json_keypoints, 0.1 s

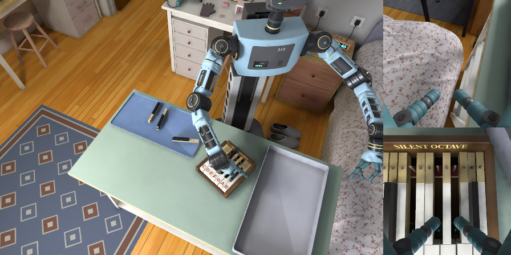R 522 -223 67, -26 35 -90, 78 62 2, 112, tips 19 -88 118, 19 88 118, -19 17 131, -19 -17 131. L 663 367 125, 70 -15 -69, -20 -98 1, 112, tips 19 88 119, 19 -88 119, -19 -17 132, -19 17 131. Base. Camera 1061 -457 1254, -55 5 -83, 9 100 0
{"right": {"points": [552.8, -265.4, 174.8, 470.6, -264.1, 65.4, 573.4, -181.8, 68.3], "thumb": [18.6, -87.7, 118.5], "index": [18.6, 88.3, 118.2], "middle": [-18.6, 17.2, 131.4], "ring": [-18.6, -17.3, 131.2]}, "left": {"points": [578.4, 385.1, 207.9, 649.4, 302.7, 124.9, 676.2, 431.6, 124.2], "thumb": [18.6, 87.9, 118.5], "index": [18.6, -87.8, 118.6], "middle": [-18.6, -16.9, 131.5], "ring": [-18.6, 17.0, 131.2]}, "base": [0.0, 0.0, 0.000]}

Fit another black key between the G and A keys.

{"right": {"points": [552.1, -265.9, 177.6, 469.8, -264.3, 68.2, 573.0, -182.5, 71.1], "thumb": [18.6, -87.8, 118.4], "index": [18.6, 88.5, 118.0], "middle": [-18.6, 16.9, 131.3]}, "left": {"thumb": [18.6, 88.4, 118.9], "index": [18.6, -87.8, 118.7], "middle": [-18.6, -16.7, 131.5], "ring": [-18.6, 16.6, 131.1]}}
